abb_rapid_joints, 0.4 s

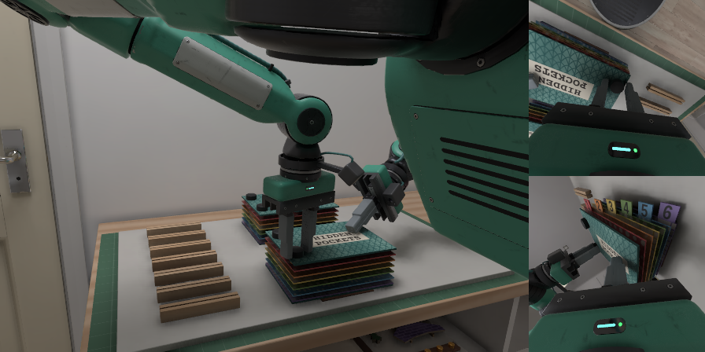R joints 40 39 -61 103 -71 66 30, 450 -34 940, -35 80 -49, -1 -53 -85, 0. L joints 98 30 -123 128 77 -63 -66, 396 109 941, 1 0 -100, -26 97 0, 32. Torso joints 723. Base. Camera -116 355 1211, 91 -33 -26, -34 -94 2
T_ROB_R: MoveAbsJ [40.4,38.9,-60.8,102.9,-70.9,65.6,30.1], vmax, fine, tool0;
T_ROB_R: g_MoveTo 0.0;
T_ROB_L: MoveAbsJ [98.3,30.0,-123.1,128.0,76.6,-63.1,-65.8], vmax, fine, tool0;
T_ROB_L: g_MoveTo 32.0;
Set_torso [722.8];
Set_base [0.0,0.0,0.0];

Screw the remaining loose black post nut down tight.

T_ROB_R: MoveAbsJ [40.4,38.8,-61.1,102.8,-71.2,65.6,30.4], vmax, fine, tool0;
T_ROB_L: MoveAbsJ [94.5,32.2,-118.8,127.9,75.8,-66.8,-17.7], vmax, fine, tool0;
